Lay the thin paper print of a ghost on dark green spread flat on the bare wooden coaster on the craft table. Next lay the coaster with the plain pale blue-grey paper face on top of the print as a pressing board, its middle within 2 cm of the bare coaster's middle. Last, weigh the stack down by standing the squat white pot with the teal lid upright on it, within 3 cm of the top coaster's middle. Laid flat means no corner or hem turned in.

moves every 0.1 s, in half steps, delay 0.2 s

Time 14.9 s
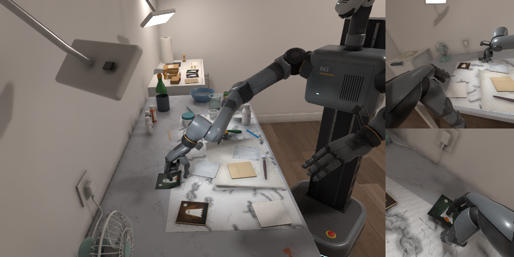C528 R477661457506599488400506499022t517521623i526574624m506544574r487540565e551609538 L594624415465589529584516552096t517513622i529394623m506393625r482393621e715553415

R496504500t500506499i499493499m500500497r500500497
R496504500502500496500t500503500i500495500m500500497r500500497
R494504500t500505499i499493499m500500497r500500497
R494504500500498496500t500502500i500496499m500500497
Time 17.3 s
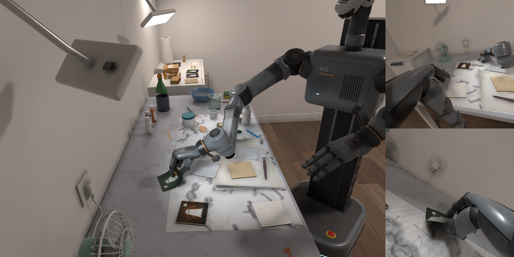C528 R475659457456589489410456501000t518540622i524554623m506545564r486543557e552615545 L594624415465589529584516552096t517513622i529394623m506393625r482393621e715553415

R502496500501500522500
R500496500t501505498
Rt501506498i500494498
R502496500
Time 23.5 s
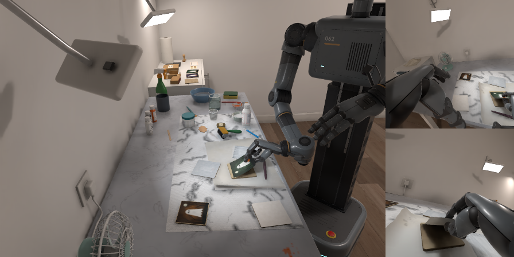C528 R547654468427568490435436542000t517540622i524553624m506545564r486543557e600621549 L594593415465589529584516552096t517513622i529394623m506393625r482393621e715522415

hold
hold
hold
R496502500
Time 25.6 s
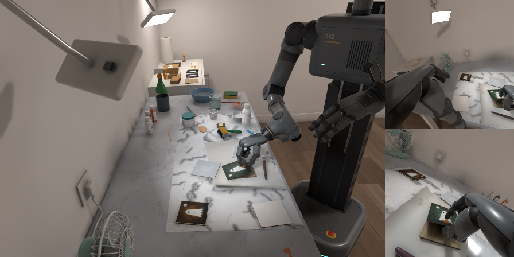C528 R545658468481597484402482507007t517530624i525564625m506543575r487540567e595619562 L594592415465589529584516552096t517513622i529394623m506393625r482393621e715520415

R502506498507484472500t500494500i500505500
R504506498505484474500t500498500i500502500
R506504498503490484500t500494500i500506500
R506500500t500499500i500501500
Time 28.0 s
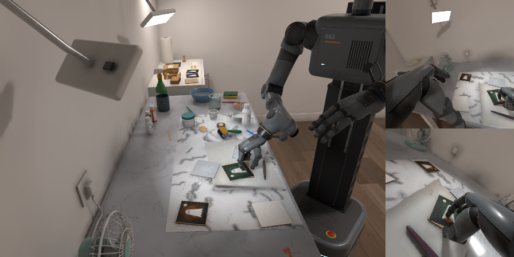C528 R548661467494599487401493492009t518529622i525567623m506544569r487541562e593619564 L594592415465589529584516552096t517513622i529394623m506393625r482393621e715520415

Ri500502501m500501499
Rt499500500i500500501m500500501r500501501 Lt517491502i501493497m500497500
Rm500500502r500500502 Lt548462497i502482491m500484497r499493497
Rt500501500m500500502 Lt560431480i503470480m500468489r498480491
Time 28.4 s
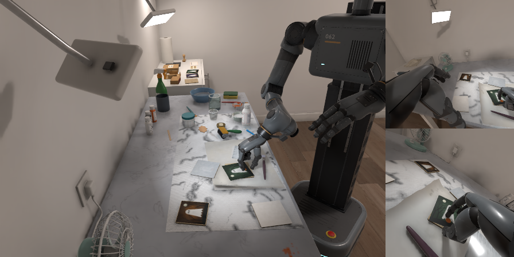C528 R548661467494599487401493492010t517529623i525567624m506544567r487541559e593619564 L594592415465589529584516552096t517513622i529394623m506393625r482393621e715520415

Rt500502500i500499500 Lt541411460i503471477m500467485r497474486
Rm500500501 Lt499416454i502481483m500471481r497473481
Lt479445468i501493493r498485488
Ri500499500 Lt484478488i500497497m500493494r499490491
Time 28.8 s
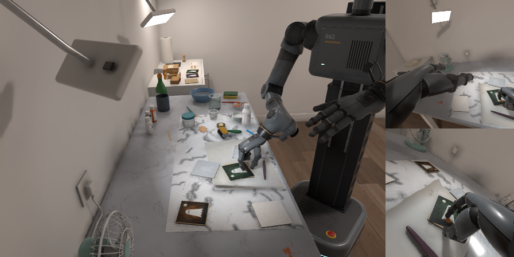C528 R548661467494599487401493492009t517530623i525567625m506544569r487541561e593619564 L594592415465589529584516552059t583437597i533364604m506360613r480371611e715520415

Rr500500501 Lt492496501i500503503m500508507r500497497
Lt494508511i499509509m500548522r502524515
Rt500502500 Lt486514516i498520517m500596503r507578515
Lt477519515i497524517m500599457r509601477
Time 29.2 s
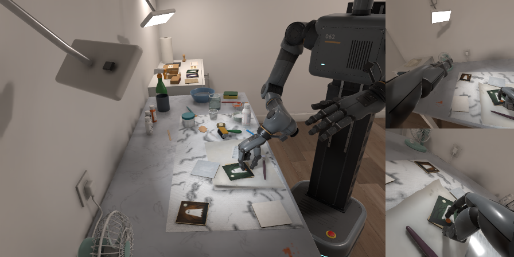C528 R548661467494599487401493492008t517530623i525567625m506544569r487541562e593619564 L594592415465589529584516552028t564401577i533361600m506354609r478359600e715520415

Lt478516509i498520512m500563440r506577444
Lt486510505i499513506
Lt495505501
Lt497501499i500503501m500500496r500499493
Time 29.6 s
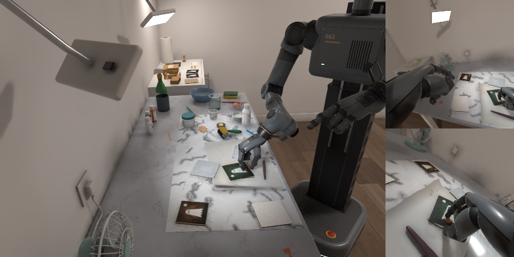C528 R548661467494599487401493492007t517531623i525566625m506544569r487541562e593619564 L594592415465589529584516552000t540420594i530386619m506460573r487463575e715520415

R500502500i500498500 Lr500499497
R500488500i500499500m500500501 Lt498500500m500500499
R500474502t500499500 L498502502r500500499
R492460502t500496500i500503500m500500502r500499502 L490508510498500498500
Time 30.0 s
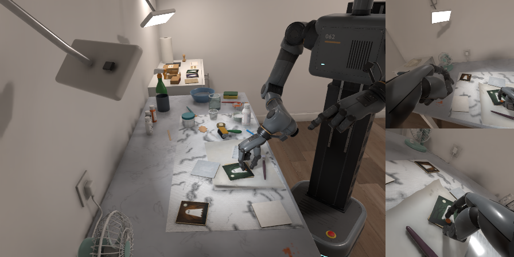C528 R548661467494599487401493492006t517532623i525566625m506544569r487541562e593619564 L594592415465589529584516552000t535422593i530390620m506460565r487462560e715520415

R478454503502502500500t500495500i500502500m500500504r500499503 L481514521496502496500
R454458503t500489500i501507500m500500504r500499504 L467524531492502496500
R430468508504502500500t500495500i500502500 L455534539490504494500
R414470509506504500500t500491500i501507500m500500502e458482487 L444542550490504492500
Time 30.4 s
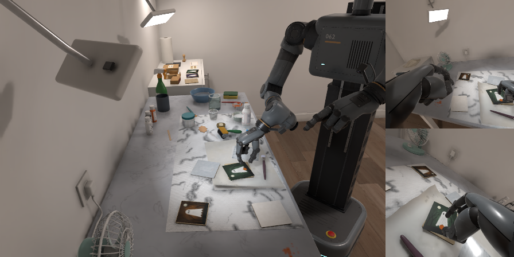C528 R545652467494599488400493493011t517528623i525567625m506544572r487540564e592618563 L591594418467590527585515551000t535422594i530390620m506460565r487462559e712521414

R404470509506504502500t500497500i500502500e451478484 L438548556488504490500
R400474511506504502500t500492500i501507500e453476484 L436552560488506490500
R400480513t500497500i500502500 L436552560488506492500
R400486511504504500500t500493500i501507500 L440554560488504492500e398520505
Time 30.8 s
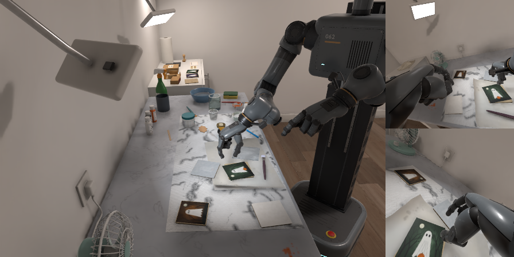C528 R526646469494599492400493495022t517520623i526573625m506544575r487540566e583615560 L579604428474594521587514547000t535422594i530390620m506460565r487462559e696525410

R400494511506504500500t500498500i500502500 L442556556488504492500e396524515
R400504511504502502500t500493500i501507500 L442558554490504492500e401532521
R398512511504502502500t500498500i500501500 L442562554490504492500e405538527
R402518511504504502500t500493500i501507500 L444564554490504494500e411540533
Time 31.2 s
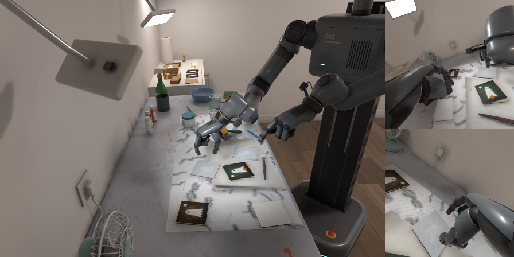C528 R504643472494600496400494497030t517515623i526578625m506544575r487540566e574609555 L566616441481597513590512542000t535422594i530390620m506460565r487462559e673530411

R406522511t500498500i500501500 L446566552490504494500e417544539
R416522511502502502500t500493500i500507500 L446568550490504494500e419546547
R430518508502502502500t500499500i500501500 L448568550492504494500e426548550
R448514506t500494500i500506500e491478480 L448568550492504494500e432550556
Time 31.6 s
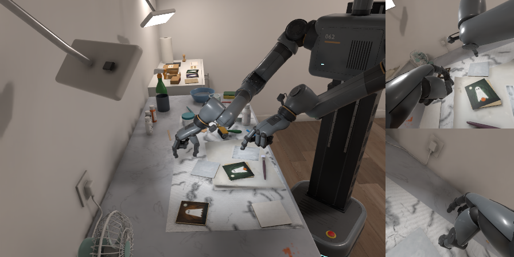C528 R483647475494600499400494499037t517509623i527583625m506544575r487540566e567602549 L554630452487599507592510539000t535422594i530390620m506460565r487462559e653538418

R466510503502500502500t500498500i500501500e489484478 L451566546492502494500e438554562
R482504503t500493500i500507500 L457560541492502496500e450548560
Rt500498500i500501500 L463548533492502498500
Rt500494500i500506500 L473536525494502498500
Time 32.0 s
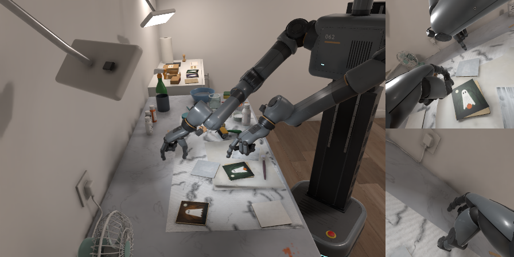C528 R472650476493600500400493500044t516505623i527588625m506544575r487540566e563597542 L543645463492600501593507536000t535422594i530390620m506460565r487462559e638549431

Rt501491500i501510500 L482526515496502498500
Rt501487499i501512500 L490514506
Rt501489498i501509499
Rt500493499i501505499
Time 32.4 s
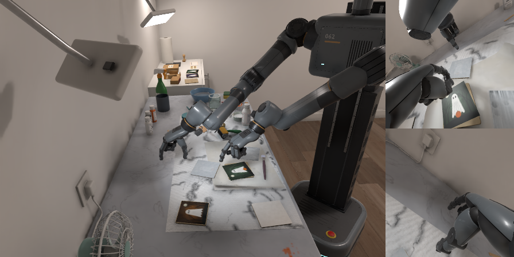C528 R472650476493600500400493500057t517496623i528597625m506544575r487540566e563596542 L537652467494600497594507534000t535422594i530390620m506460565r487462559e631556440

hold
hold
Ri500502499
hold
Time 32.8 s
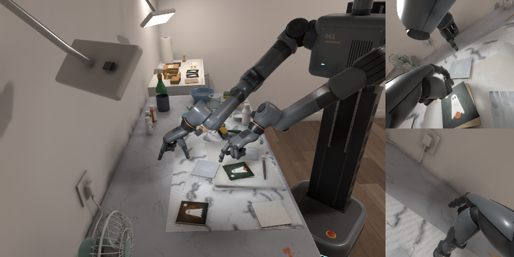C528 R472650476493600500400493500070t517487622i529604624m506544575r487540566e563596542 L537652467493600497594507534000t535422594i530390620m506460565r487462559e631557441

hold
hold
hold
hold
hold
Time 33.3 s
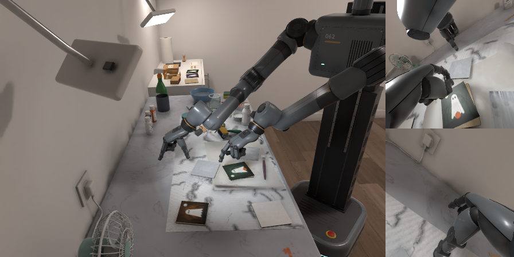C528 R472650476493600500400493500069t517487622i529601625m506544575r487540566e563596542 L537652467493600497594507534000t535422594i530390620m506460565r487462559e631557441

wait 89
R504512500 L502512498
R506526500 L504526496
R506534500 L504536496
R506534500 L502536496
R506528500 L502530496
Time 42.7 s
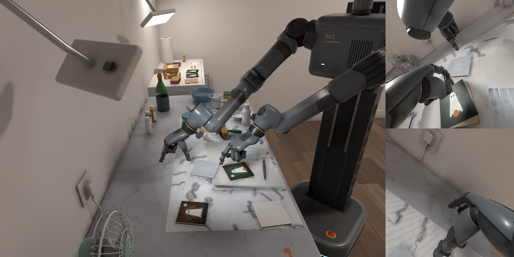C528 R473654476493600500400493500069t517487622i529601625m506544575r487540566e563597541 L537656467493600497594507534000t535422594i530390620m506460565r487462559e631559441

R504522500 L502522498e498514508
R502516500 L500520500
R502516500 L498516500
R500510500 L500510500
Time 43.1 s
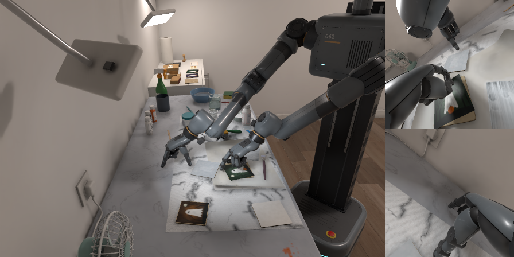C528 R474659476493600500400493500069t517487622i529601625m506544575r487540566e565597540 L538662466493600497594507534000t535422594i530390620m506460565r487462559e632564443

hold
hold
hold
hold
hold
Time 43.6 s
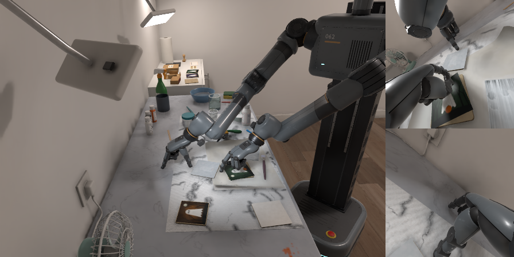C528 R474661476493600500400493500069t517487622i529601625m506544575r487540566e565597539 L538664466493600497594507534000t535422594i530390620m506460565r487462559e632566444

hold
R500504500 L500504500
R500508500 L500506500
hold
Li500501501
hold
Rt500501500
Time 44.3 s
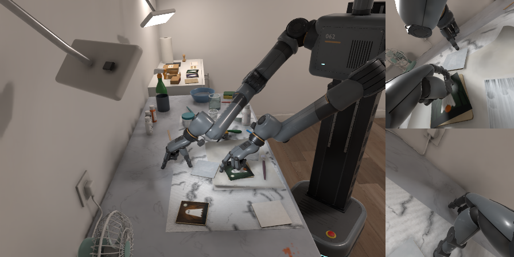C528 R474661476493600500400493500069t517487622i529601625m506544575r487540566e565597538 L538664466493600497594508534000t535422594i530389620m506460565r487462559e632567444

Li500502501
hold
Li500503501
hold
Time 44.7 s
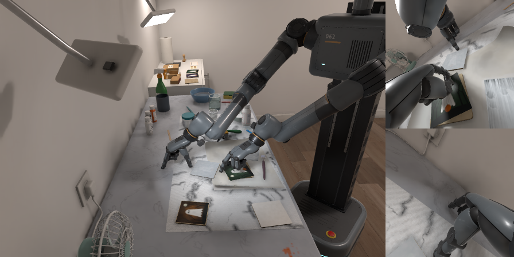C528 R474661476493600500400493500069t517487622i529601625m506544575r487540566e565597538 L538664466492600497594508534000t535422594i530389620m506460565r487462559e632567444

hold
hold
Rt501502500 Li500503501
Rt501503500
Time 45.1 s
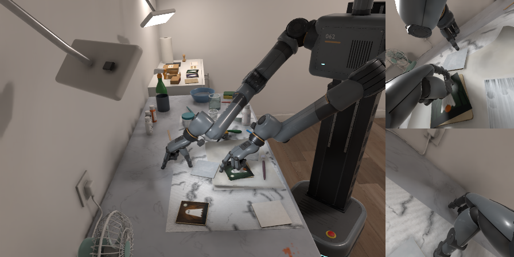C528 R474661476494600500400494500069t517487621i529601625m506544575r487540566e565597538 L538664466492600497594508534000t535422594i530389620m506460565r487462559e632567444

Rt501504501
Rt501505501
Li500503501
hold
hold
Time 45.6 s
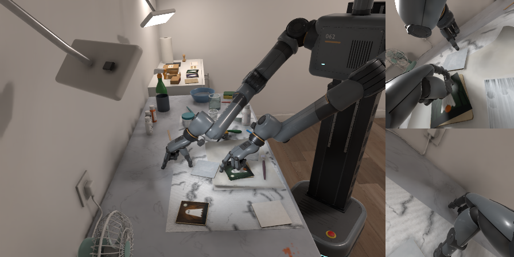C528 R474661476494600500400494500069t517487621i529601625m506544575r487540566e565597538 L538664466492600497594508534000t535422594i530390620m506460565r487462559e632567444

Li500503501
hold
hold
hold
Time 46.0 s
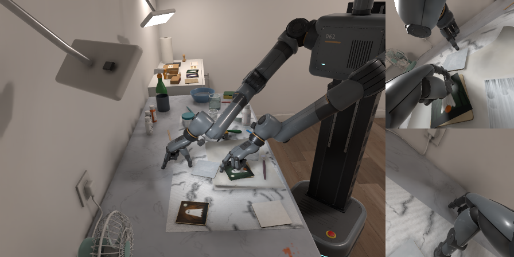C528 R474661476494600500400494500067t517488621i529601625m506544575r487540566e565597538 L538664466492600497594508534000t535422594i530390620m506460565r487462559e632567444

Rt501503501
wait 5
Rt501504501
hold
hold
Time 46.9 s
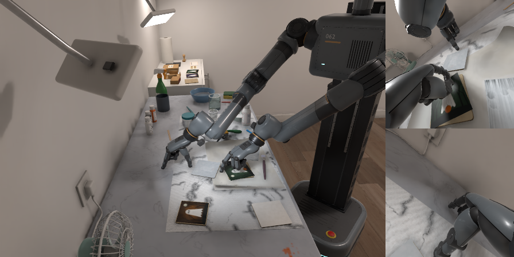C528 R474661476494600500400494500067t517489622i529601625m506544575r487540566e565597538 L538664466492600497594508534000t535422594i530390620m506460565r487462559e632567444

Rt501503500
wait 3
R500506500 L496504500
R504506498 L494502502
R506506498 L492502504i500502501
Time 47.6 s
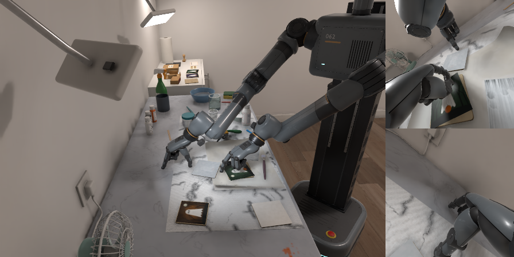C528 R474661476494600500400494500067t517489621i529601625m506544575r487540566e565597538 L538664466492600497594508534000t535422594i530390621m506460565r487462559e632567444

R508506496 L490502504
R508504496t502501501 L492500502
R510504496 L492500502i500501501
R510504496t502500500 L492500502
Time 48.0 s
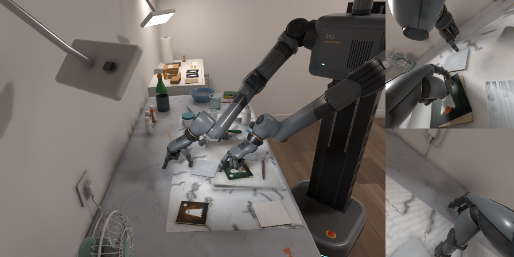C528 R475661475494600500400494500064t517492622i529601625m506544575r487540566e565598539 L536664467493600497594508534000t535422594i529391621m506460565r487462559e631567445

R508504496 L492498504i500499500
R508504496
R508504496t502499500
R508504498 Li500499500
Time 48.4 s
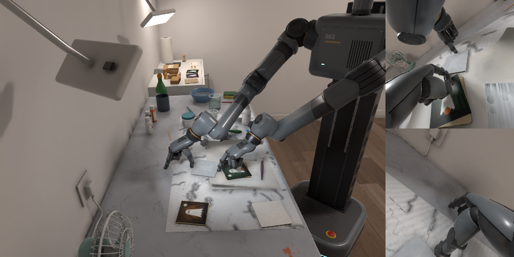C528 R477661475493600500400493500063t517493622i529602625m506544575r487540566e566599540 L535664467493600497594507534000t535422594i529393622m506460565r487462559e631567446

R506504498 Li500499499
hold
Li500499499
Li501496498
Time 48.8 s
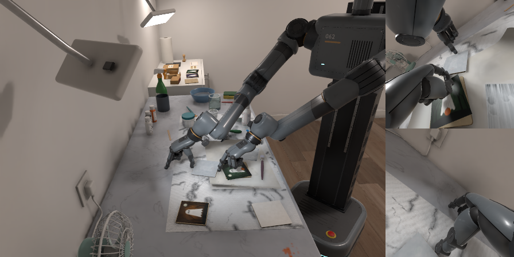C528 R478661475493600500400493500060t518496623i529602625m506544575r487540566e566599540 L535663467493600497594507534000t535422594i529394622m506460565r487462559e630567447

Rt502496499 Li501494498
hold
Li501494498
Li501493497
R506504496 L494500500i501493497
L492500500i501492497
hold
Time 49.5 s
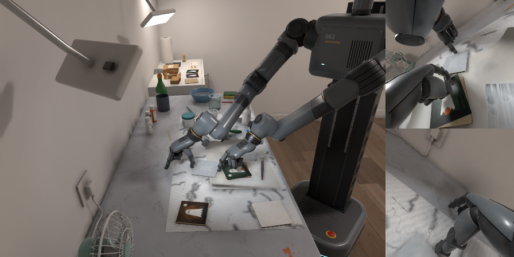C528 R478661475493600500400493500060t518496623i529602625m506544575r487540566e566599540 L535664467493600497594507534000t535422594i529393621m506460565r487462559e631567447

hold
Li501490496
hold
hold
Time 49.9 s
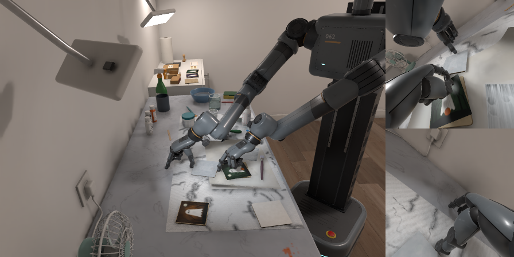C528 R478660475493600500400493500058t518498623i529602625m506544575r487540566e566600540 L534664467493600497594507534000t535422594i529393622m506460565r487462559e630568447

Li501489495
Rt502493499
hold
Li501489495
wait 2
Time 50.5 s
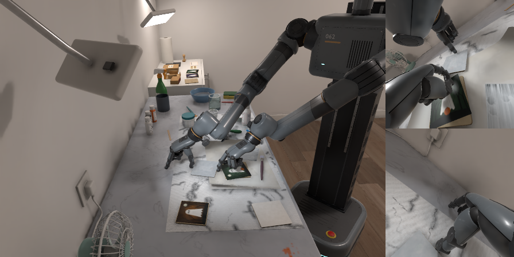C528 R478660475493600500400493500056t518500623i529602625m506544575r487540566e566600540 L534664467493600497594507535000t535422594i529391621m506460565r487462559e630568447

hold
hold
Li501489495
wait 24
Rt502491499
hold
hold
Li501490496
hold
hold
Li501489494
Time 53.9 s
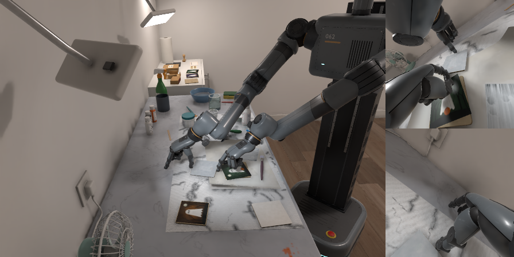C528 R478660475493600500400493500056t519501624i529603624m506544575r487540566e566599540 L534664467493600497594507535000t535422594i530390621m506460565r487462559e630568447

Li501489495
Li501489494
hold
Li501495497
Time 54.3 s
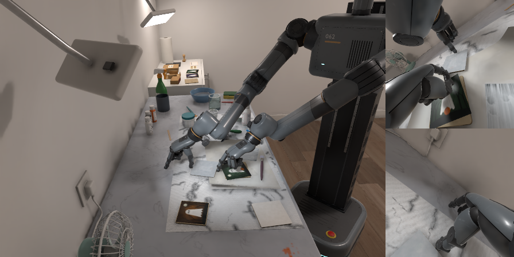C528 R478660475493600500400493500056t519501624i529603624m506544575r487540566e566599540 L534664467493600497594507535000t535422594i530389621m506460565r487462559e630568447

Rt502490498 Li501491494
Li501490493
hold
hold
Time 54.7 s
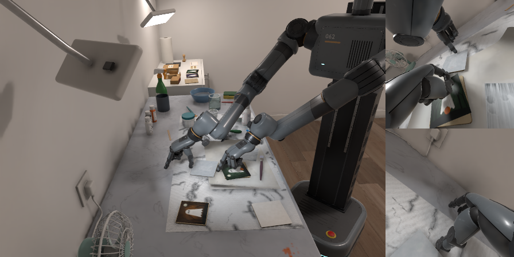C528 R478660475493600500400493500056t519501624i529604624m506544575r487540566e566599541 L534664467493600497594507535000t535422594i529391622m506460565r487462559e630568447

Li501491494
Li501489494
Li501488494
Li501492497
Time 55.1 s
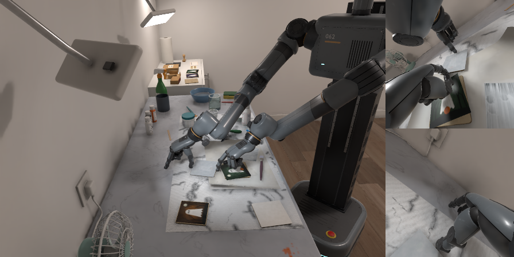C528 R478660475493600500400493500056t519501624i529604624m506544575r487540566e566599541 L534664467493600497594507535000t535422594i530388618m506460565r487462559e630568447

Li501493497
Li501494498
hold
Li501494498
hold
Li501494498
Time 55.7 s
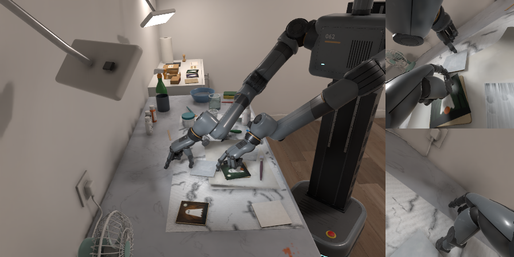C528 R478660475493600500400493500056t519501624i529604624m506544575r487540566e566599541 L534664467493600497594507535000t535422594i530388619m506460565r487462559e630568447

Li501492497
hold
Li501494498
hold
Li501495498
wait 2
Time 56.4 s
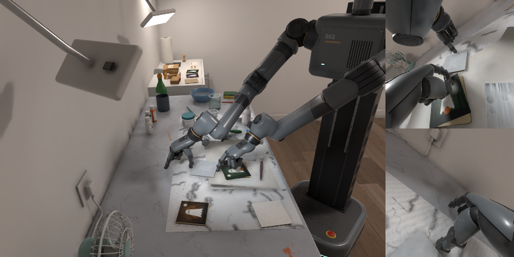C528 R478660475493600500400493500056t519501624i529604624m506544575r487540566e566599541 L534664467493600497594507535000t535422594i530389620m506460565r487462559e630568447

hold
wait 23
R506496498 L498490500
R508486496 L500478500
R516474495 L508468500
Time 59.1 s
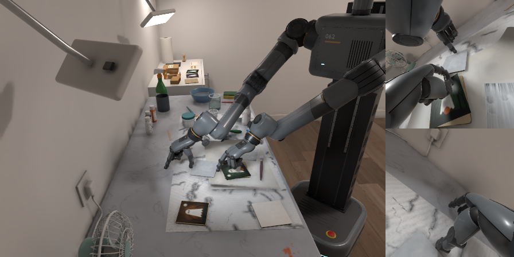C528 R478660475493600500400493500056t519501624i529604624m506544575r487540566e566599541 L534664468493600497594507534000t535422594i529390621m506460565r487462559e630568447

R526468493 L520468499500500500500e505462474
R536470493500496500500t497494499 L536470497500496500500i500503501
R548476486500492500500t497495500 L550478502500490500500i499505502
R559488480500486500500t497496500 L562488506502486500500i499505502
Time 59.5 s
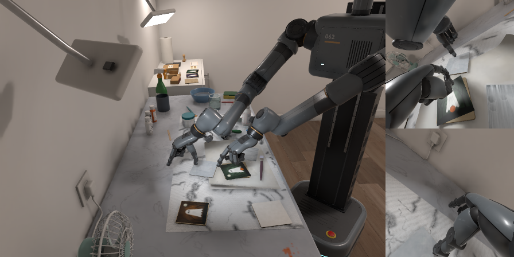C528 R482655473493600500400493500065t521492622i529604624m506544575r487540566e567601543 L537658467493600497594507535000t535422594i530384618m506460565r487462559e631562443

R567498474500480500500 L568498510500482500500e519488471
R571504472500478500500e515516524 L570504512500478498500e513494480
R571504472500480500500 L570506512500478498500e515500481
R565504474500480498500 L564506512500480498500e514504486
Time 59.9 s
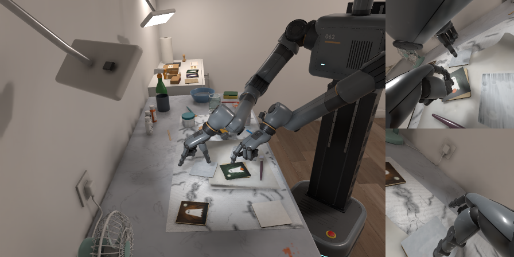C528 R495653469492600499401492488070t517487622i529604624m506544575r487540566e570606549 L551655469493600497589508545000t535422594i530389620m506460565r487462559e635558436

R559504476500482498500 L558508510500482498500e510504490
R547504480500486500500 L544506509500486500500
R534504487500490500500 L530504505500490500500
R516502493 L514500504
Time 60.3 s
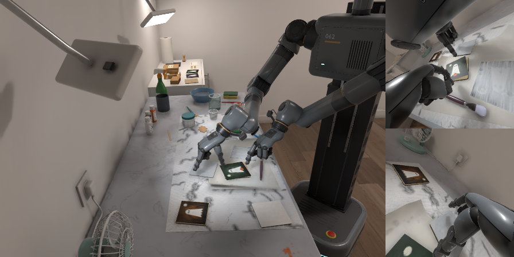C528 R509654463493600498404493474070t517487622i529604624m506544575r487540566e574608553 L564657471494600496582507557000t535422594i530389620m506460565r487462559e638558432

hold
R500500500
hold
hold
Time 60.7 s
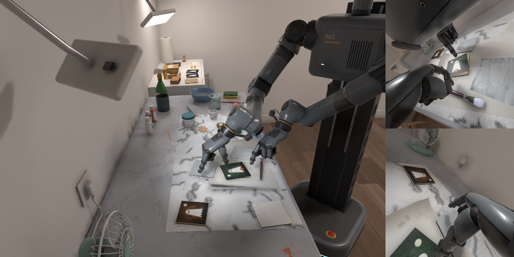C528 R512654462493600498405493471070t517487622i529604624m506544575r487540566e575609553 L567657472494600496580507560000t535422594i530389620m506460565r487462559e639559432

hold
R486498504500504500500 L486500496498506500500
R470496511500510500500 L468498495498512502500
R451494520500518498500 L450496492498520504500
R435494524500522498500 L436494488498526506500e492492508
